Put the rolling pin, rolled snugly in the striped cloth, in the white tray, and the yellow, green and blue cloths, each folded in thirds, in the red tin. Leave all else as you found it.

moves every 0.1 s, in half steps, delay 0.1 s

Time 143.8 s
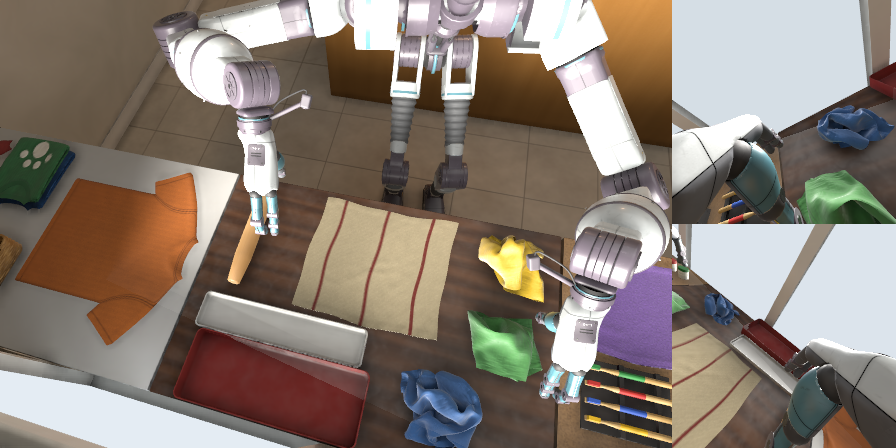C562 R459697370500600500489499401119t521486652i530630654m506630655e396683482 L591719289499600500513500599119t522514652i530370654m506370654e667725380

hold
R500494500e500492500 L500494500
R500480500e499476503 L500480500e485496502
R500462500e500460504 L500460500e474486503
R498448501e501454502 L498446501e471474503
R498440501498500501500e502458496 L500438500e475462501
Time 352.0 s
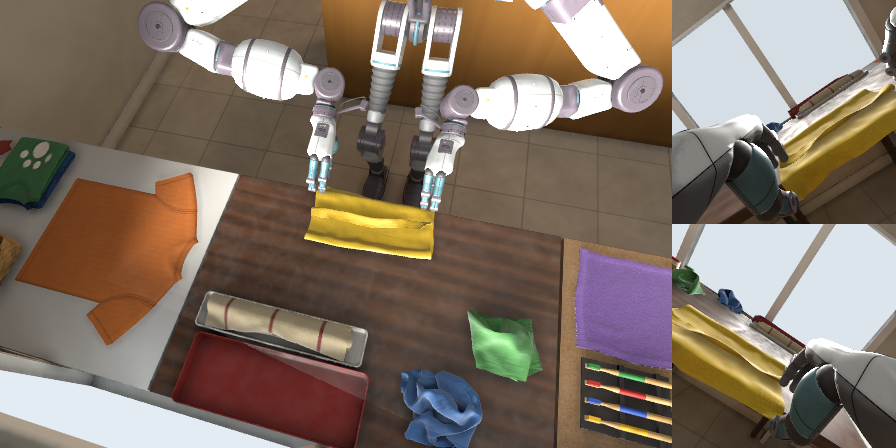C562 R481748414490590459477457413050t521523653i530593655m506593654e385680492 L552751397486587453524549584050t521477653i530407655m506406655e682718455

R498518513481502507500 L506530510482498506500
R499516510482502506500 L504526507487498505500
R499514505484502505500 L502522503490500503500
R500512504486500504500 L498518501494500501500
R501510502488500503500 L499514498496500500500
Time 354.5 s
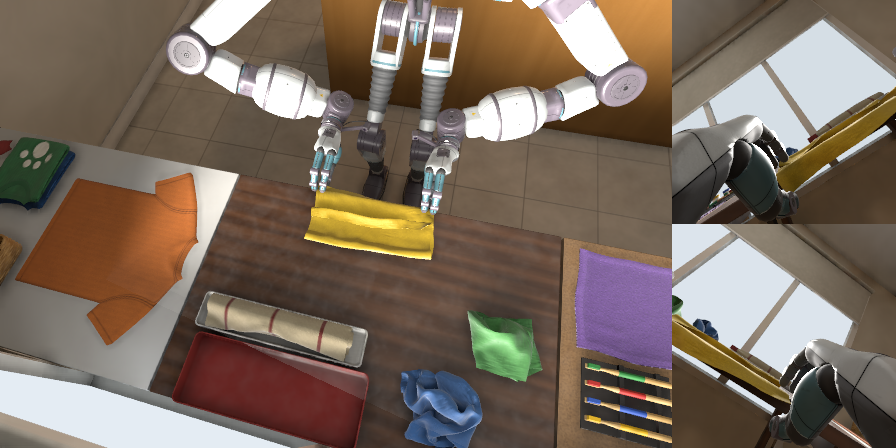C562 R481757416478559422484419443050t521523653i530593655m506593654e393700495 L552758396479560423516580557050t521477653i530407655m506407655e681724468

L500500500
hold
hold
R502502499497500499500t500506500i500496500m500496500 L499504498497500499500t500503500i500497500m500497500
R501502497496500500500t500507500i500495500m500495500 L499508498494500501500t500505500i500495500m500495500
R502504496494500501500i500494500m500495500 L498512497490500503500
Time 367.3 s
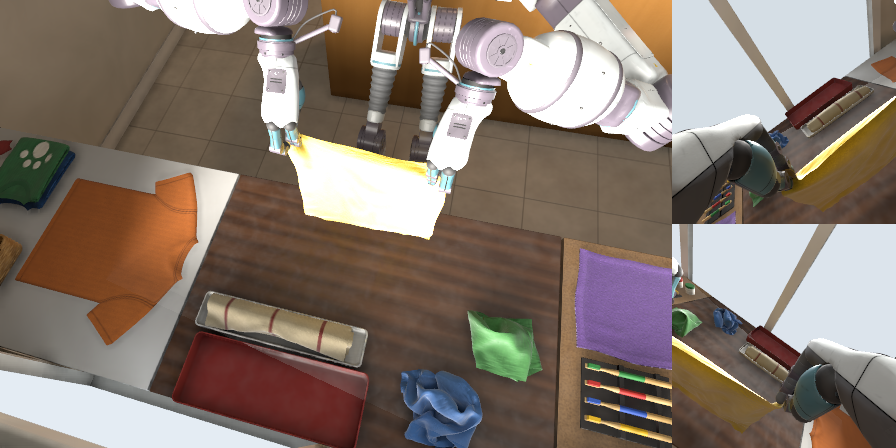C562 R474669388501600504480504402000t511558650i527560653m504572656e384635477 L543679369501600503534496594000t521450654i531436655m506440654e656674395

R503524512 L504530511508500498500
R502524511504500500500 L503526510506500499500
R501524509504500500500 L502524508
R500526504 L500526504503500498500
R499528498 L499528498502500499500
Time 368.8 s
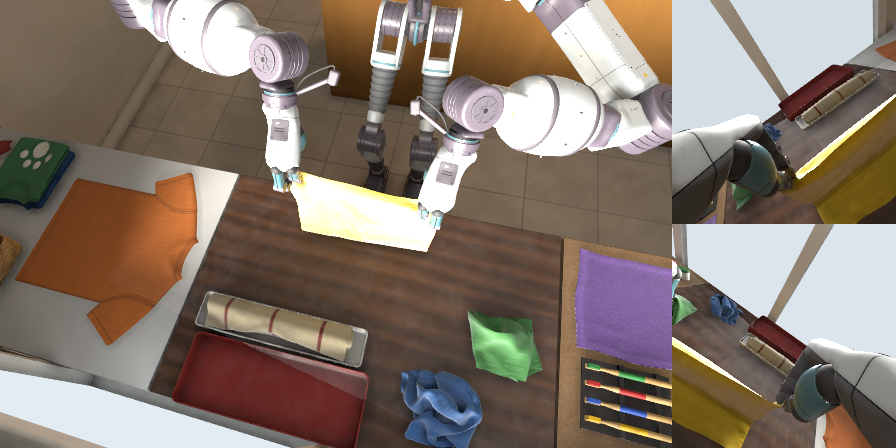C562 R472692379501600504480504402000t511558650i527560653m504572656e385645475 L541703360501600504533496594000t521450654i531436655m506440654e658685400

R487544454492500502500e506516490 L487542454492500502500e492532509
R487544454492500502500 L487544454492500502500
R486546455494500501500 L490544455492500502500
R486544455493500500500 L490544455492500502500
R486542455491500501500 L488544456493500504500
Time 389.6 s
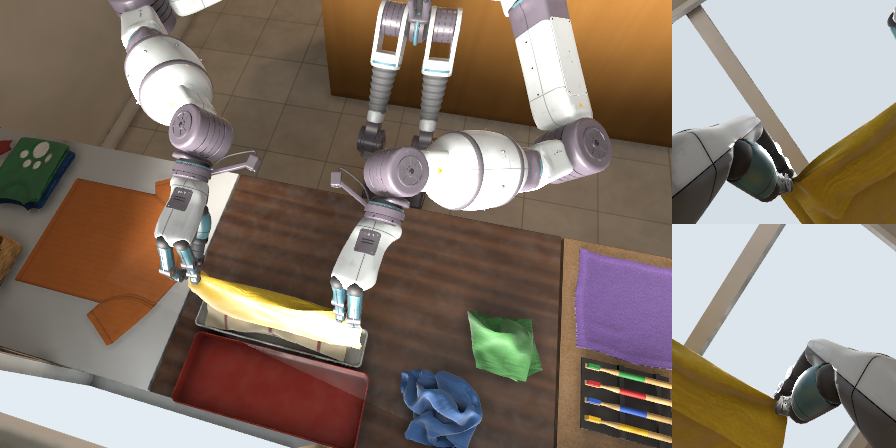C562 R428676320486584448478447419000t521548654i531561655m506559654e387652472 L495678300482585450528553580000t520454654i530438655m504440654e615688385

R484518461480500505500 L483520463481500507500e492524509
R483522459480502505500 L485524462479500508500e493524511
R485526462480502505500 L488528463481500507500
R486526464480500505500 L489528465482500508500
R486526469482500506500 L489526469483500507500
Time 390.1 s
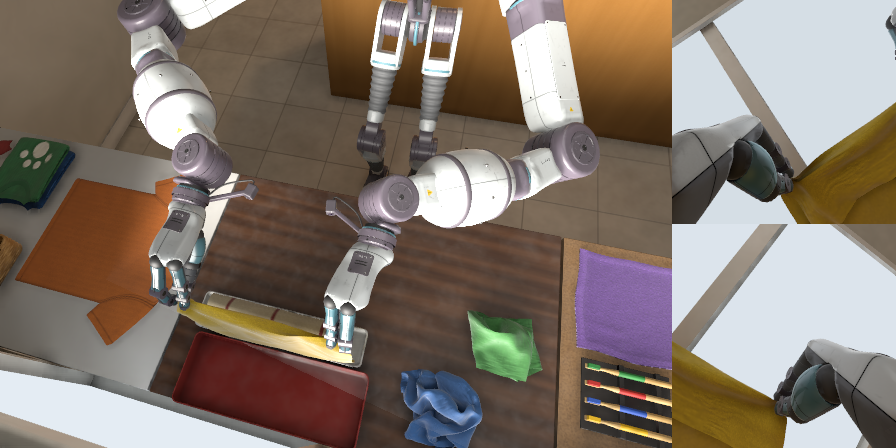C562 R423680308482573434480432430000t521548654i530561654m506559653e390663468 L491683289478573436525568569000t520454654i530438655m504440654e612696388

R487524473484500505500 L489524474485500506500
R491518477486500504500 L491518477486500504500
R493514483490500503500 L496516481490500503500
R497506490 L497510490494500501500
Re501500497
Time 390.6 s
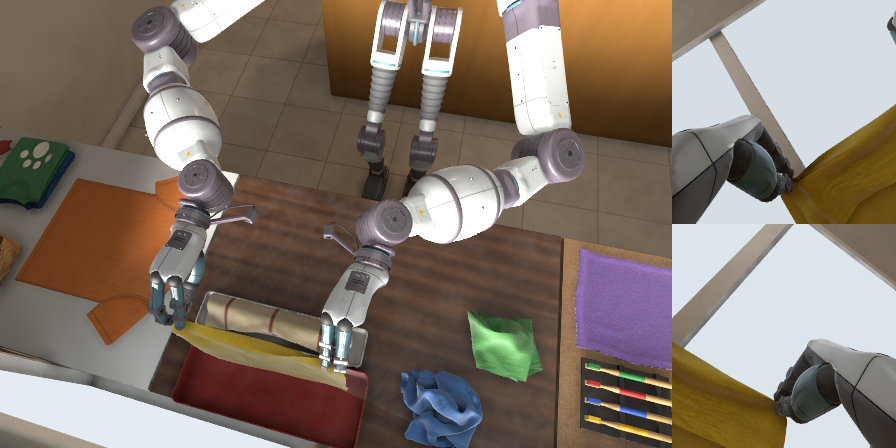C562 R421685302480566427483425437000t521548654i530561654m506558653e393670466 L489687283475566429522575562000t520454654i530438655m504440654e609700390

R500500500497500499500
hold
hold
hold
hold
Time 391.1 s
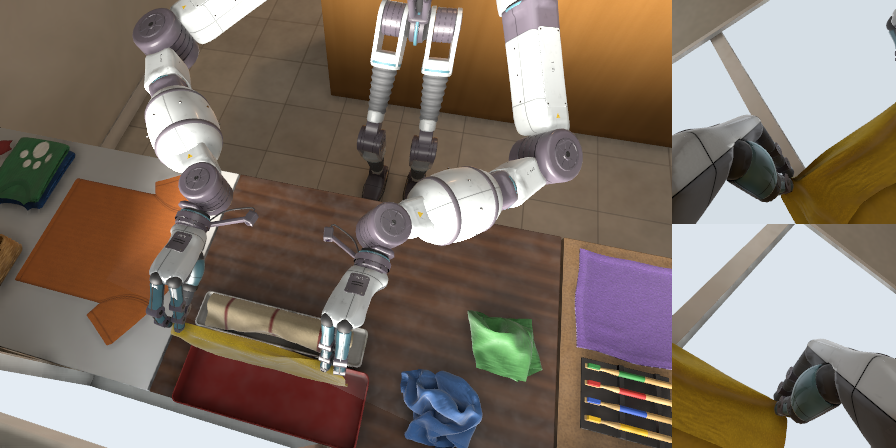C562 R421685301480564426483423438000t521547654i530561654m506558653e393671466 L488688283475565428522576561000t520454654i530438655m504440654e609701390

hold
hold
hold
hold
hold
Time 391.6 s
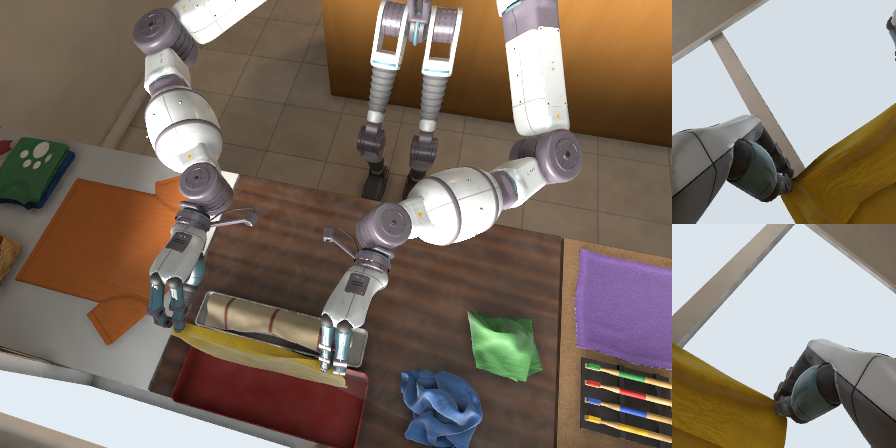C562 R421685301480564426483423438000t521547654i530561654m506558653e393671466 L488688283475565428522576561000t520454654i530438655m504440654e609701390

hold
hold
hold
R500502500 L501502502
R503512501 L504510502
R507522500498500501500 L508522502498500501500
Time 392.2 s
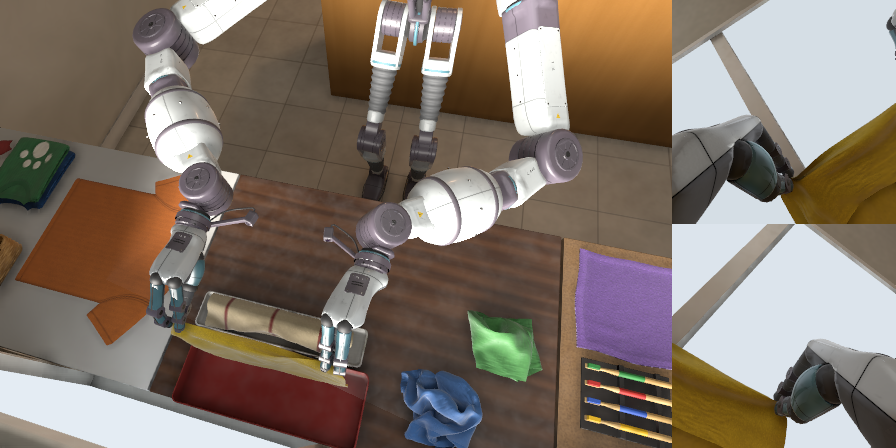C562 R421685301480564426483423438000t521547654i530561654m506558653e393671466 L488688283475565428522576561000t520454654i530438655m504440654e609701390

R510532501 L511532503e513516511
R511538503498500501500 L512538505498500501500e514518513
R507536505 L508534507e511518512
R506534506498500501500 L506534506498500501500e508520514
R501528506 L504530507
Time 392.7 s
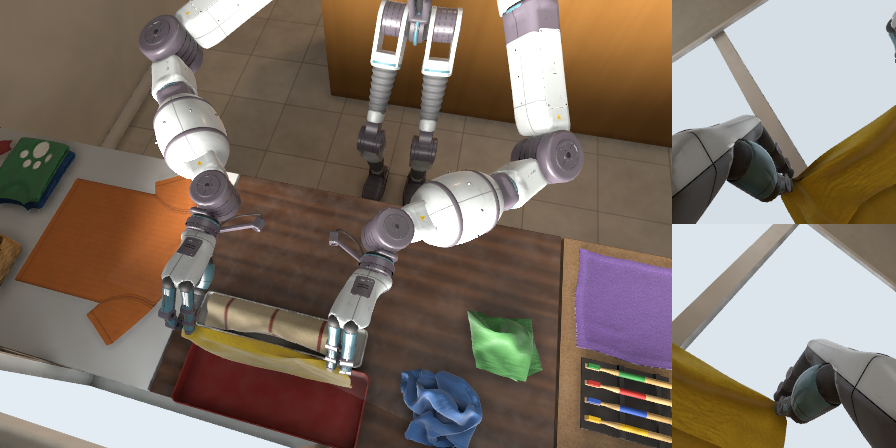C562 R423692302480564426483423439000t521547654i530561654m506558653e395676466 L491695284474564427521577560000t520454654i530438655m504440654e611705393

R501528506e501510506 L502530508
R501528506 L501526506
R499524503 L501524502
R498524497 L499522494
R496520486 L496520486
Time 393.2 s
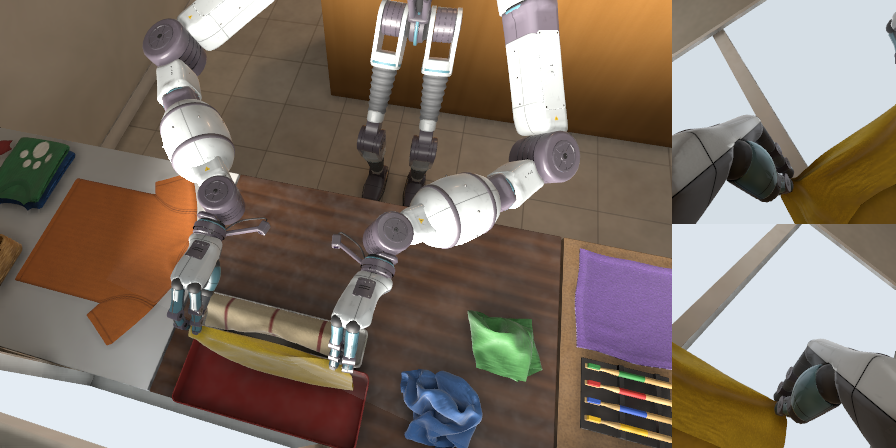C562 R423700303480563425483422439000t521547654i530561654m506558653e396680467 L491702285474563427521577560000t520454654i530438655m504440654e612710396

R493518476 L493518476
R491520468 L492520470
R490522467 L490522467
R491526468e520510475 L493526467
R491530468e520510475 L493530467
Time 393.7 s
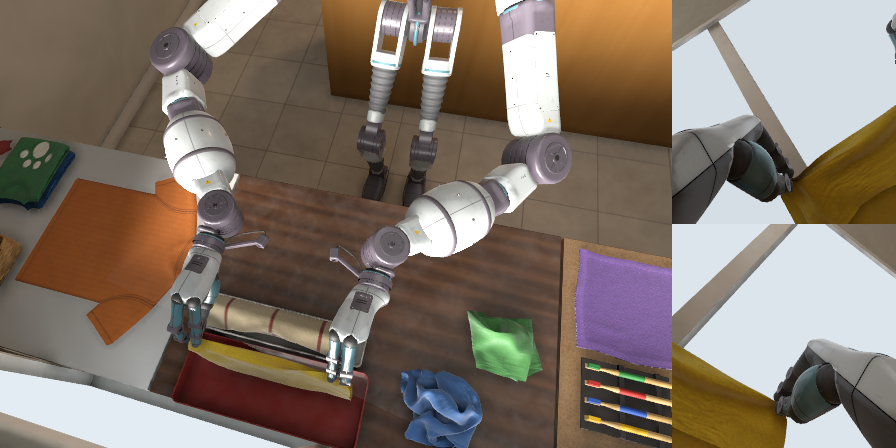C562 R422704297480563425483423439000t521547654i530561654m506558653e399683463 L490707279474563427521577560000t520454654i530438655m504440654e607710396

R491532468 L493532467
R490534467 L493536467e475498496
R491534468 L491536468
R492534470 L494534469
R493536472 L493536472
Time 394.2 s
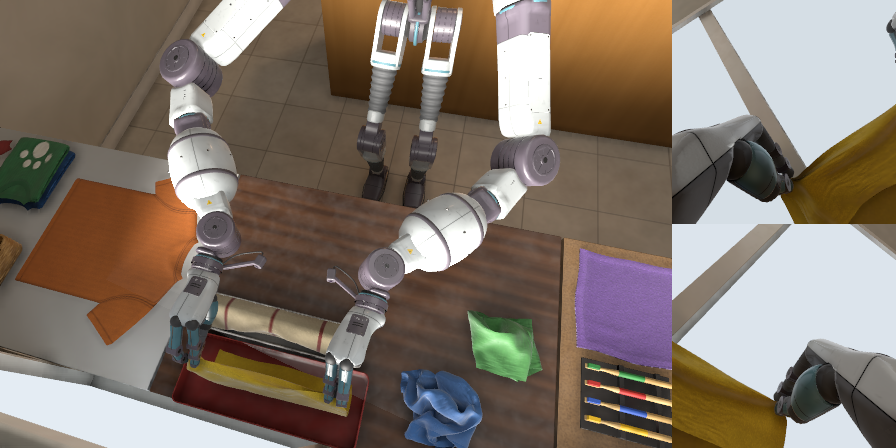C562 R419712289480563425483423439000t521547654i530561654m506558653e405686457 L487715271474563427521578560000t520454654i530438655m504440654e601710395

R492534470 L493534472
R490534471 L492534470
R491532473 L491534473
R493530476e528512477 L492530474
R495524480e523508480 L495526480
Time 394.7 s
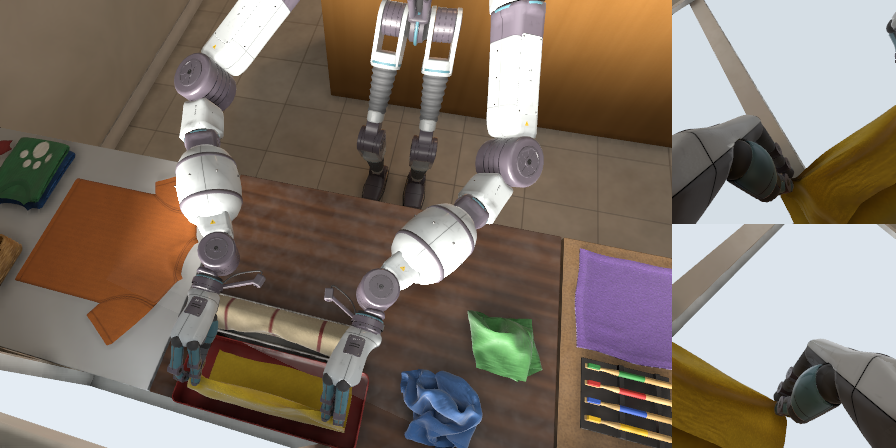C562 R417721282480563425483423439000t521547654i530561654m506558653e413691451 L485724264474563427521577560000t520454654i530438655m504440654e592711396

R495518484 L497518483
R498512492
hold
hold
hold
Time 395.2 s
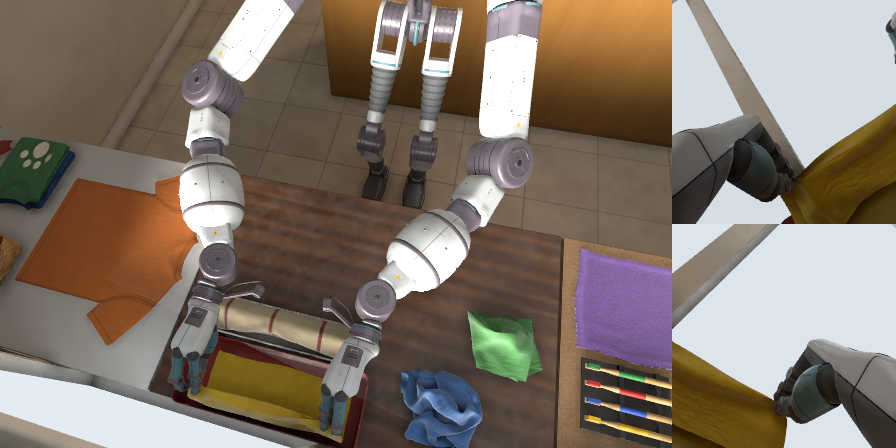C562 R417725278480563425483423439000t521547654i530561654m506558653e417693447 L484728260474563427521578560000t520454654i530438655m504440654e587711396

L502502499
hold
hold
hold
hold
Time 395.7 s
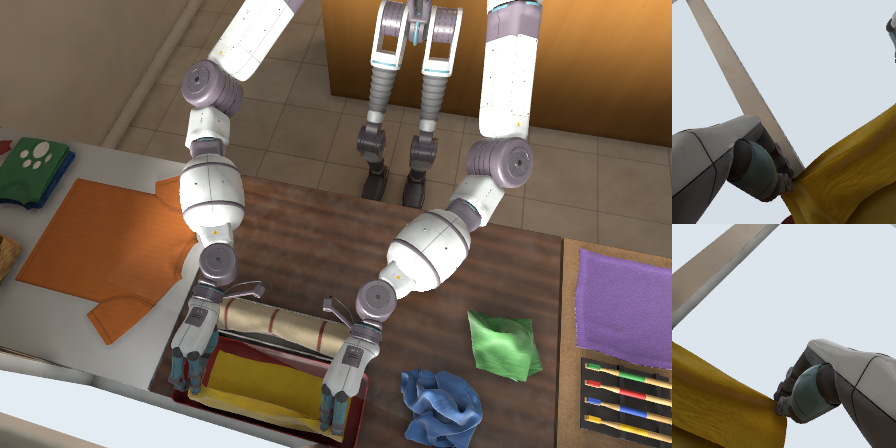C562 R417725278480563425483423439000t521547654i530561654m506558653e417693447 L484728260474563427521578560000t520454654i530438655m504440654e587711396

hold
hold
hold
hold
R501504502 L501504502
R503510505 L503508505
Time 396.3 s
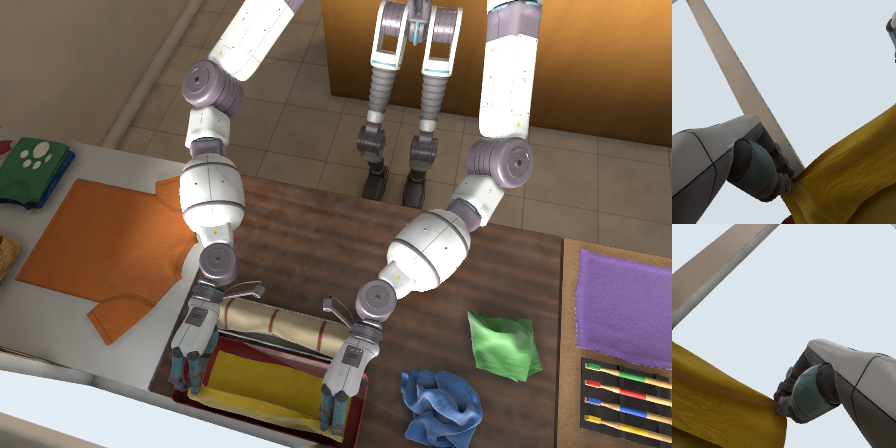C562 R417725278480563425483422439000t521547654i530561654m506558653e417693447 L484728260474563427521578560000t520454654i530438655m504440654e587711396

R505516509 L504512507
R504516511 L507512508
R505514513502500499500 L506512510502500499500
R506512518503500498500 L507512517505500497500
R506512522508500498500 L508510521510500497500
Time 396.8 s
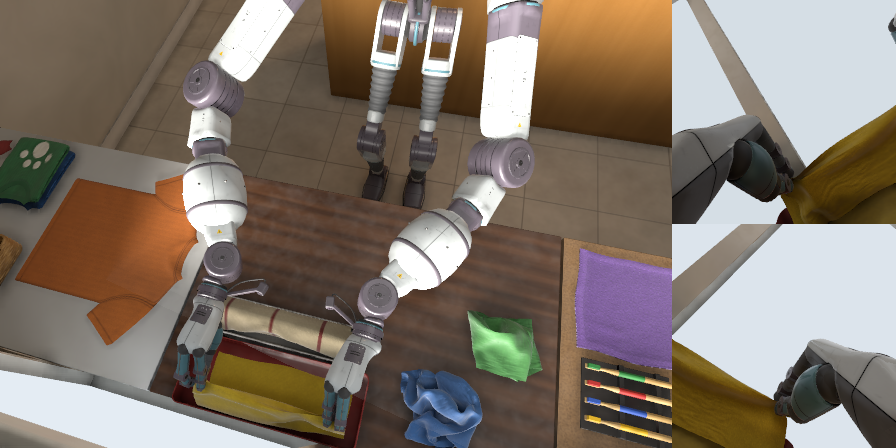C562 R418729281480564426483423438000t521547654i530561654m506558653e416695449 L486731262474564427521577560000t520454654i530438655m504440654e589713397

R508514526512500497500 L508510526511500496500e534490492
R510514525516500495500 L510510525513500495500e535486489
R510514525516500495500 L510512525516500495500e531484489
R507516524518500494500 L509518523518500494500
R505520520520500495500 L507518519519502493500
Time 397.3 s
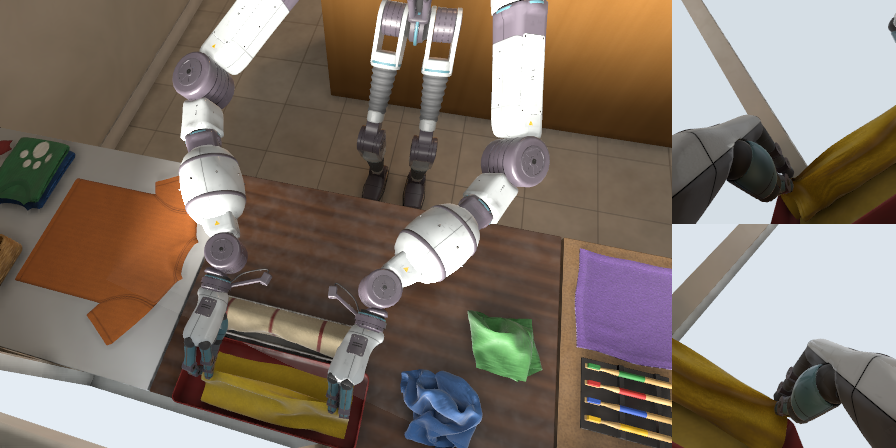C562 R420733287482572433481431430000t521548654i530561654m506558653e411691452 L488734269477572435523569568000t520454654i530438655m504440654e596711396

R504522519522500494500 L506520518521502492500
R506524515522500494500 L508518514521500492500
R506520515522500494500e490454487 L506520515523500491500
R505520513522500494500e492452486 L505520513523500491500
R503516512522500494500 L506516510521500492500
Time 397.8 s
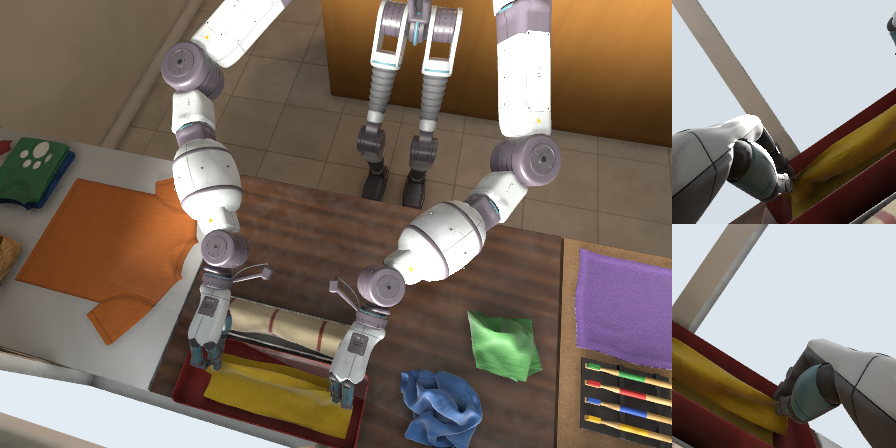C562 R422739292485584447478445419000t521548654i531561655m506559654e407682451 L489740274482584449528554579000t520454654i530438655m504440654e600707393

R503520510524500493500 L505518509521500492500
R504516507523500491500 L506516506523500491500
R504516507521500492500 L503514505522500494500
R503514505520500495500 L506514506519500493500
R502510503516500495500 L503510505515500494500
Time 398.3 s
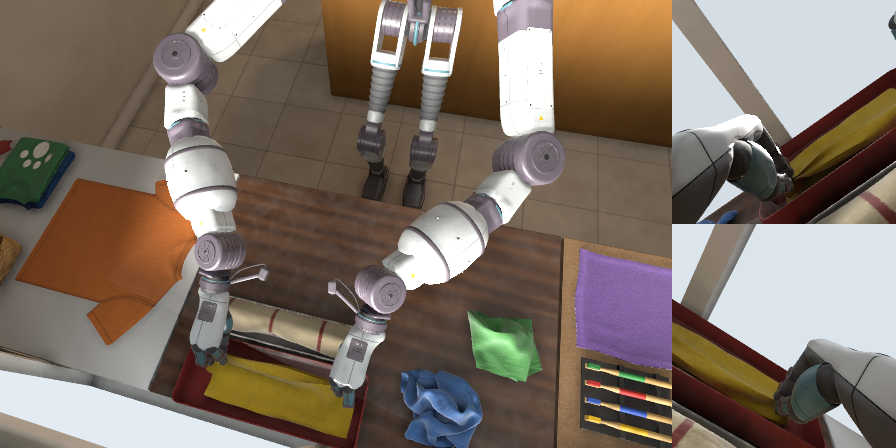C562 R423744295490592463475462411000t521548654i531562655m506559654e407673447 L491745277487593465531537587000t520454654i530438655m504440654e599701390

L503502501
hold
R498500501501500502500
R500500500
L500500500
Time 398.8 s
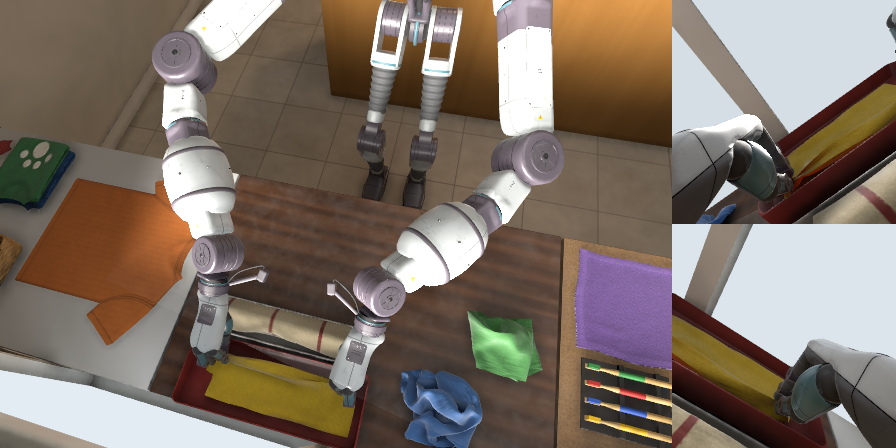C562 R423745296492594468475467409000t521548654i531562655m506559654e408670445 L491746277489595469532532589000t520454654i530438655m504440654e598699389

hold
hold
R496492498494500501500 L498492497495500503500
R496482493484500505500 L498484492485500506500
R495476491478500506500 L497478490477500509500
R496470489474500508500e493530520 L496476489474500508500e512518509
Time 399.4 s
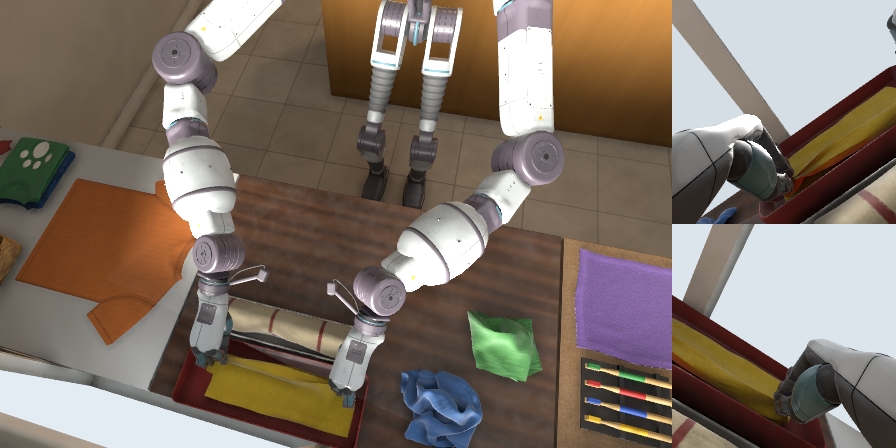C562 R423744295490593464475463410000t521548654i531562655m506559654e408672446 L491744276487593466531537588000t520454654i530438655m504440654e598700389

R494468485472500507500e497534518 L494472485473500509500
R494468482472500507500 L494474482473500509500
R494472482474500508500 L494474482475500510500
R493472481474500508500 L495472480477500509500
R494470478476500507500 L494472478477500509500
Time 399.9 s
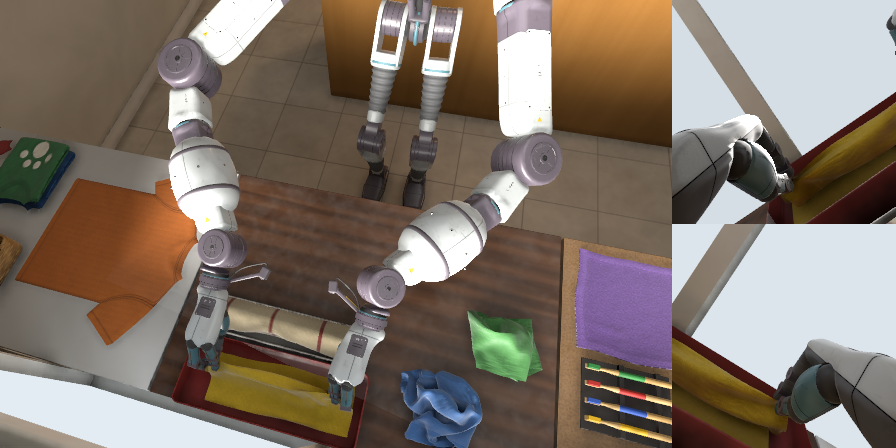C562 R421735290484581444479441422000t521548654i531561654m506559654e408682451 L489736271480581445527559576000t520454654i530438655m504440654e599706393

R494470478476500507500 L493474476476500507500
R495472475478500506500 L493476476476500507500
R492480474478500506500 L494482478479500508500
R491488473480500505500e527536491 L494488478482500506500
R492496474481500504500 L491490477484500505500
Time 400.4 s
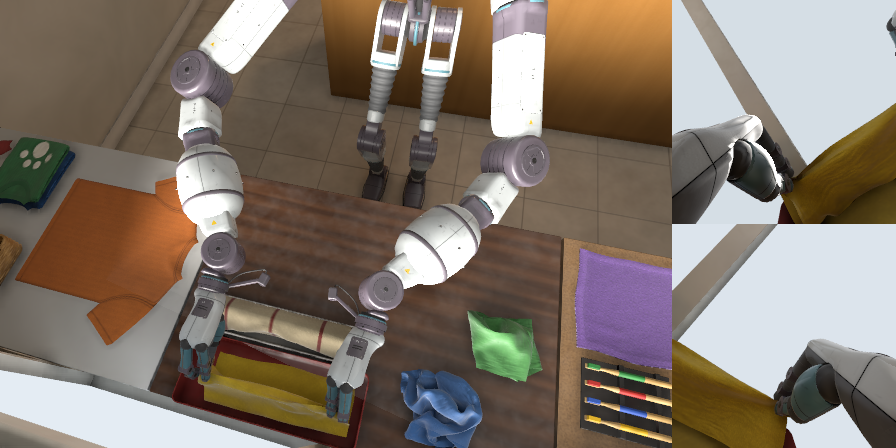C562 R419728284481570431482428433000t521548654i530561654m506558653e412689451 L487730266476570432523572566000t520454654i530438655m504440654e595710395

R491496473484500505500 L493494476487500505500
R492500474486500504500 L493496481489500504500
R494502482490500503500 L496498486
R498506492494500501500 L497502495496500500500e489500502
R499512498 L501504497e496498500
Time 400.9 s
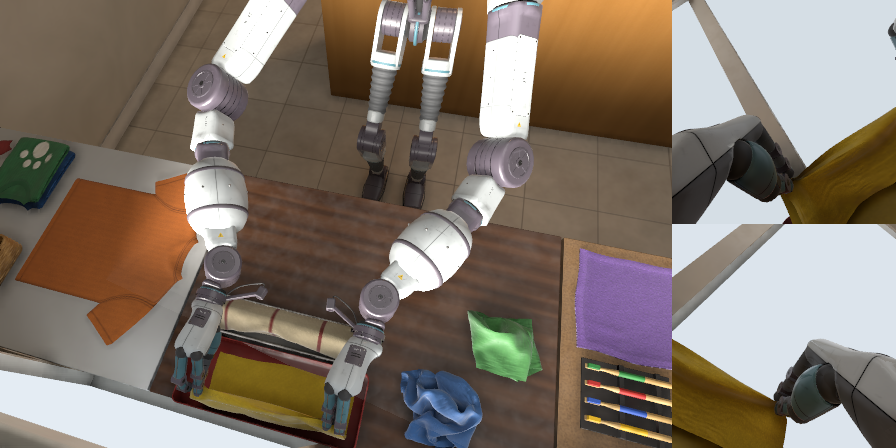C562 R417727277479560423484420442000t521547654i530561654m506558653e419696447 L485728260473562426521579558000t520454654i530438655m504440654e588712397

R500520500 L501508502e498502501
R503526501 L501510502e498504504
R500524500 L500510500e498506504
R500514500 L502504499e498502501
Le500502500
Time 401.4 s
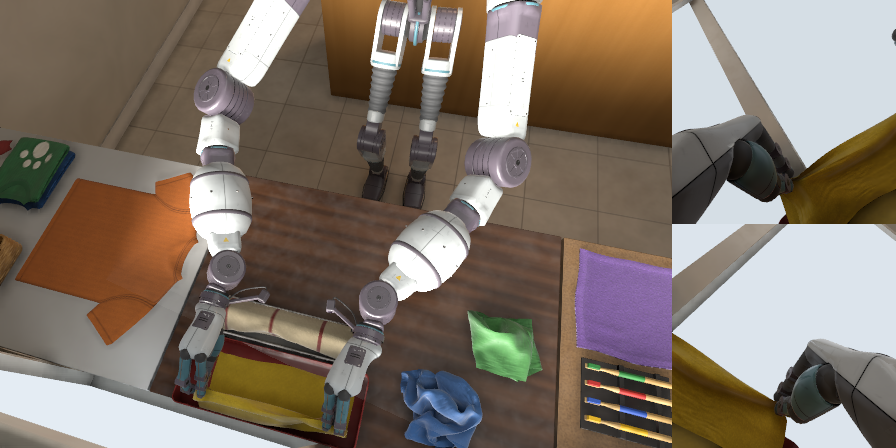C562 R418732277479559422484419443000t521547654i530561654m506558653e422699447 L485730260473561425521579557000t520454654i530438655m504440654e587713397

hold
L500500500
hold
hold
R501500509 L501500506
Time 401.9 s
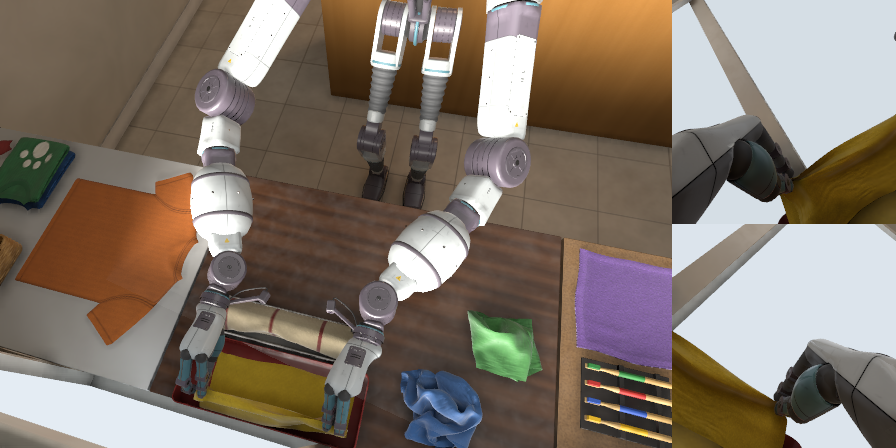C562 R417732277479559422484419443000t521547654i530561654m506558653e422700447 L485730260473561425521579557000t520454654i530438655m504440654e587713398

R503500517 L504500514502500499500
R504500523503500501500 L507500519504498500500
R507500524506500499500 L506500522504500500500
R507500524508500498500 L506502522506500499500
R507504524510500497500 L508506521508500498500
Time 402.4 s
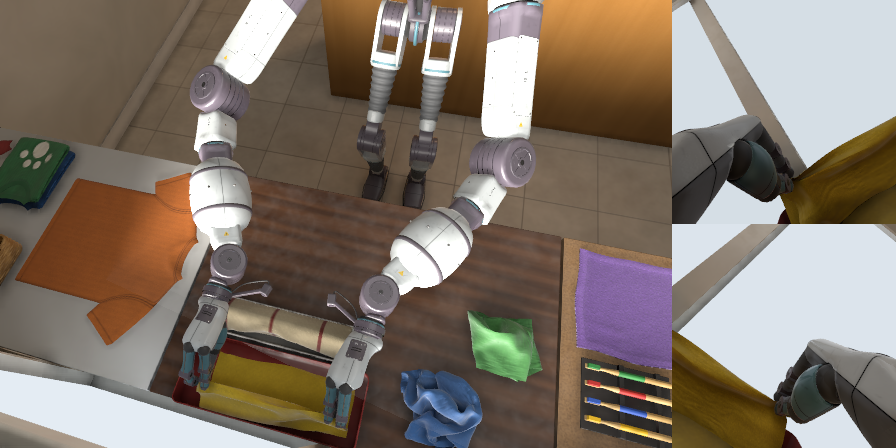C562 R418733282479561424484421441000t521547654i530561654m506558653e419700450 L486730264474563427521578559000t520454654i530438655m504440654e590714398

R508504521511500496500 L508508521511500496500
R506506522514500496500 L506512522515500494500
R505508520518500494500 L505512520518500494500
R503512521519500493500 L505514520519500493500e525476483
R504514519519500493500 L505518520519500493500e522474483
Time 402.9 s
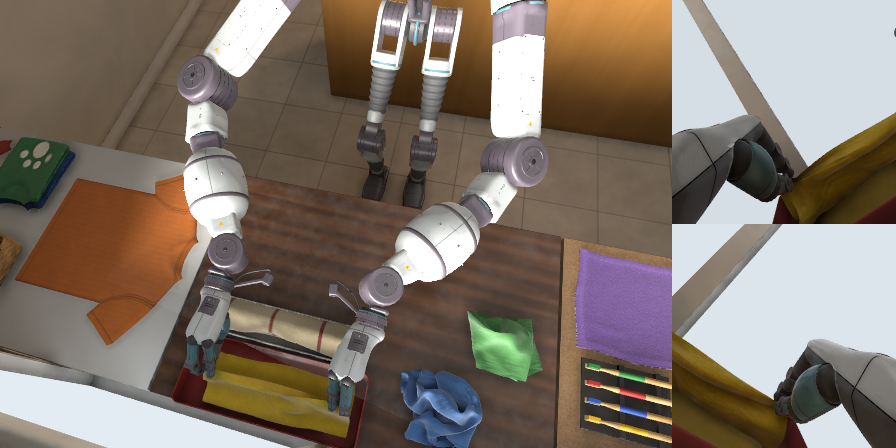C562 R420735288482572433481430431000t521548654i531561654m506558653e411693454 L488734271477573436524568569000t520454654i530438655m504440654e598712396

R505518520522500494500 L506520518521500492500e518474483
R504516519522500494500 L505522516523500491500
R505518516524500493500 L503520512523500491500
R504518514527500494500 L504520511523500491500
R500516512528500493500e491440477 L505522509526500492500
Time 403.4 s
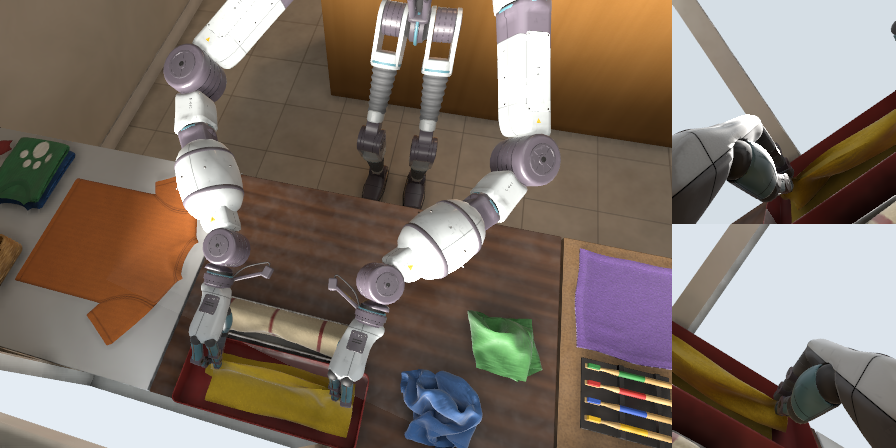C562 R422740293485582445478443421000t521548654i531561655m506559654e407685453 L489739275482584448528555579000t520454654i530438655m504440654e600707393

R502518511528500493500e497438474 L504520507527500491500
R502518511527500491500 L504520507527500491500
R502516508526500492500 L501518506523500491500
R501512506522500494500 L503516505518500494500
R501506502 L499506503510500497500
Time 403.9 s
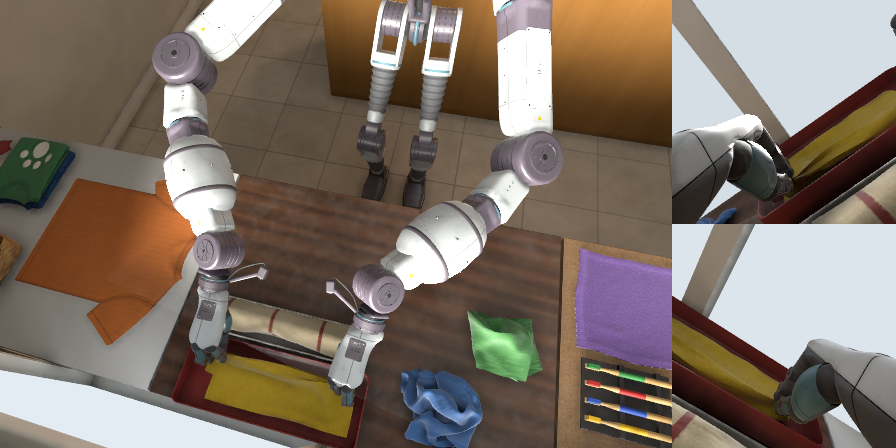C562 R422745296491594467475465410000t521548654i531562655m506559654e407671447 L490745278488594468531534589000t520454654i530438655m504440654e597700389

R501502502
L500500500
hold
hold
hold
R499496498494500501500 L501496497494500501500
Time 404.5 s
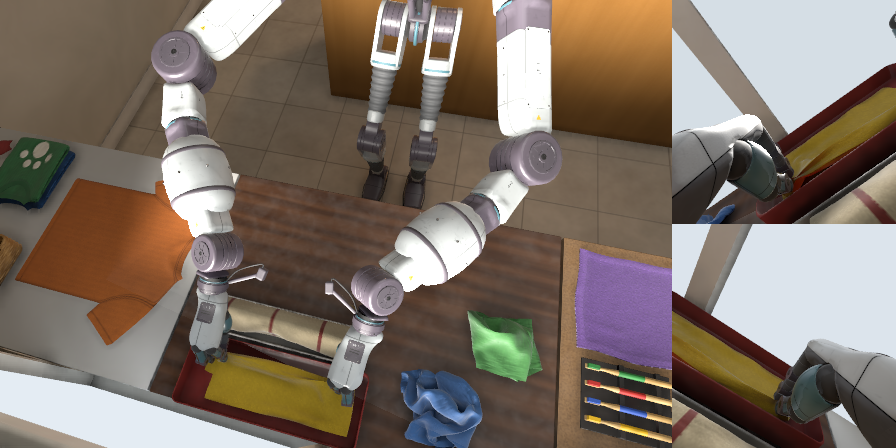C562 R423745297491594468475467409000t521548654i531562655m506559654e408671446 L490746278489595469531532589000t520454654i530438655m504440654e597700389

R499492494486500504500 L500490496489500504500
R497488495480500505500 L500486496482500506500
R498486492478500506500 L499482494479500508500e517516509
R496488493476500507500 L499484494477500509500
R497490490474500508500 L498486492476500507500
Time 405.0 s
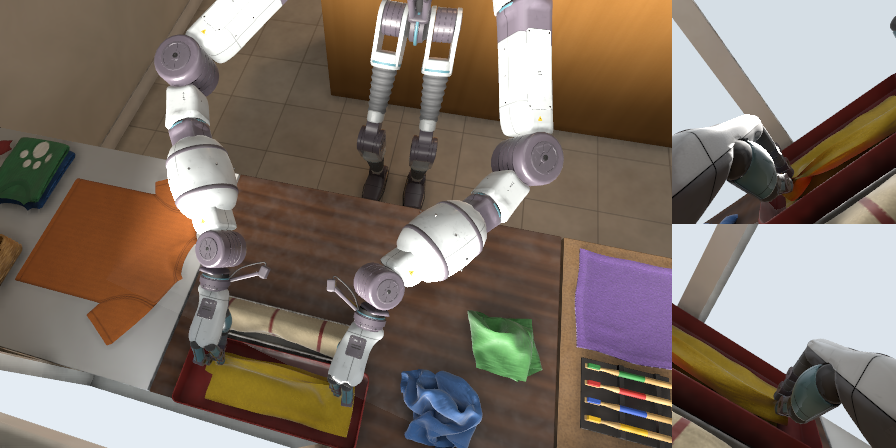C562 R422742295488589456476455414000t521548654i531562655m506559654e407676449 L490742276485589458529545584000t520454654i530438655m504440654e599703390

R496490489474500508500e506546518 L498488492478500506500
R496490489474500508500 L498488492479502508500
R496490489476500507500 L499490491479500508500
R497494488478500506500 L499492491479500508500
R497492488480500505500 L498494492482500506500
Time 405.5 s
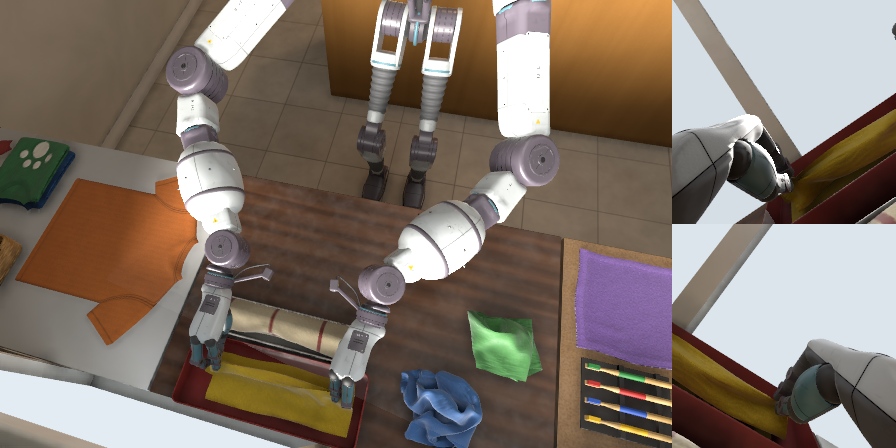C562 R421739291483578439479437425000t521548654i531561654m506559654e408687453 L489739273479579443526561575000t520454654i530438655m504440654e600709394

R499496491484500505500 L498494492484500505500
R500498496490500503500
R499500498
hold
hold
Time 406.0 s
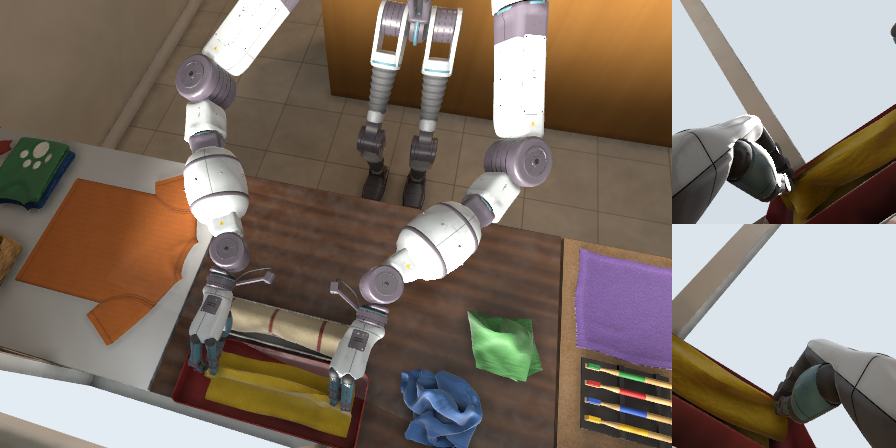C562 R421738289482571432481430431000t521548654i531561654m506559653e411694455 L488737272477574436525568569000t520454654i530438655m504440654e598713397

hold
hold
R498500492498500501500 L499500494498500501500
R495502487 L497502488
R495504484497500499500 L496504486498500501500
R495504484496500500500 L497504488498500501500
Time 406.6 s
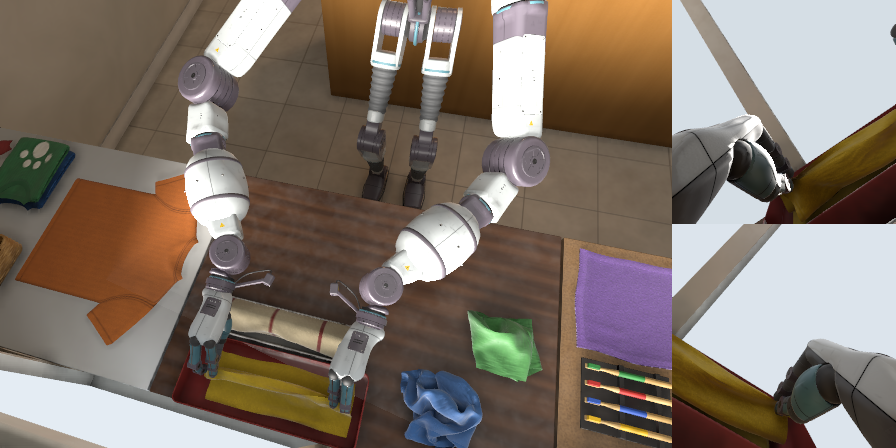C562 R420738288481571432481429432000t521548654i531561654m506559653e412695454 L488738270477573436524568569000t520454654i530438655m504440654e597713397

L498500492
hold
L500498500
hold
hold
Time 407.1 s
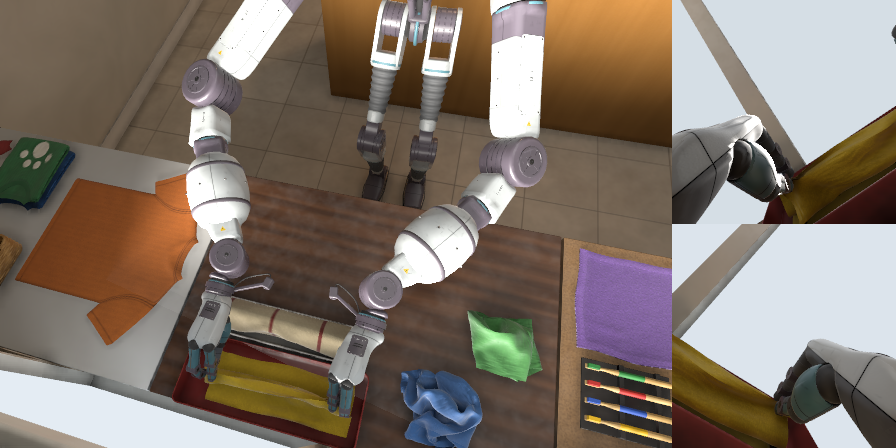C562 R420738286481569430482428433000t521548654i531561654m506559653e414697452 L488738269477572435524569568000t520454654i530438655m504440654e596713397

hold
Rt504530488i498483493m501495497 Lt504470488i499518492m502506496
R500500500502500499500t502514494i499500499m500505499 Lt503485494i499504497m501496498
Rt501496498i499512500m499517501 Lt502503498i501489500m500486500
Rt500489499i499515501m499514501 L500500500502500499500t502510500i503485501m501486500
R500500500503500501500t501486500i499519500m500516501 Lt502513500i502483500m501484501
R501498502504500500500t500490501i500510500m500508501 L501498502503500498500t500509501i501491500m501491501
